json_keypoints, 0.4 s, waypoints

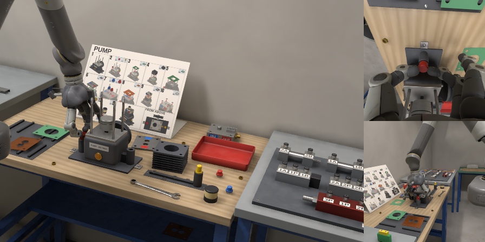R 525 -12 855, 4 -20 -98, 98 19 0, 17, tips 0 -23 159, 30 91 178, 0 17 160, -30 91 178. Base. Camera -695 -1052 1596, 81 44 -39, 51 -86 9
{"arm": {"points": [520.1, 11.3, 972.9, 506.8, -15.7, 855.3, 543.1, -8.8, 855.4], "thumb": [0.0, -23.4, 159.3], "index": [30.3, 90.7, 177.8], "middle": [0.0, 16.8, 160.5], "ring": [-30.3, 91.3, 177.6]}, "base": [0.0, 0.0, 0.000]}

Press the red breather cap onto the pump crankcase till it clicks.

{"arm": {"points": [520.2, 10.8, 952.8, 513.8, -15.0, 835.2, 536.4, -10.6, 835.3], "thumb": [0.0, 2.1, 142.3], "index": [30.3, 93.8, 177.1], "middle": [0.0, -19.4, 133.9], "ring": [-30.3, 93.5, 176.6]}}
